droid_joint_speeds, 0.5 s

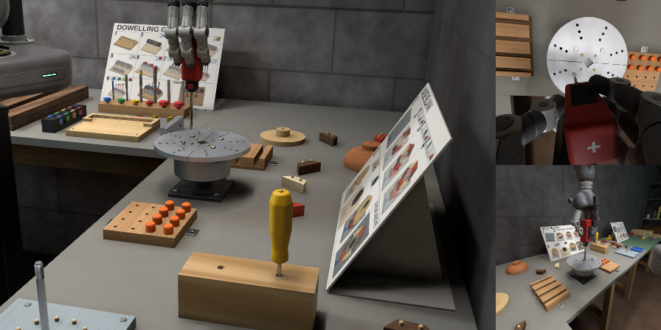R joints -75 11 -33 117 -17 62 89, 397 297 294, 9 -6 -99, 44 -89 9, 37, tips 0 -26 175, 30 20 176, 0 35 179, -30 22 177. Torso joints 785. Camera 1241 -630 478, -57 76 -33, 80 61 3

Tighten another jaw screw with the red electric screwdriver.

[0.00, 0.02, 0.00, 0.01, 0.02, -0.02, 0.04, 0.85, 0.000, -0.004, 0.001, 0.000, 0.000, 0.000, 0.000, 0.002, 0.000, 0.000, 0.004, 0.002, 0.000]
